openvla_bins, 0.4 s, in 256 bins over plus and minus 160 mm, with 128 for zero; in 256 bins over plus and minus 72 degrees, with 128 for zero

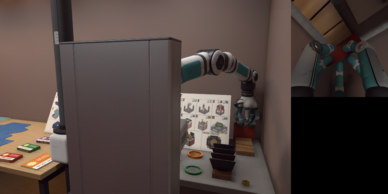R 542 142 1220, 2 99 17, 35 -16 92, 34, tips 0 -25 147, 24 -8 147, 15 20 146, -15 21 146, -24 -8 147. Base. Camera 1262, -1 -99 -17

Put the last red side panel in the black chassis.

128 132 129 128 128 128 55 128 128 128 128 128 128 128 128 128 128 128 128 128 128 128 128 128 128
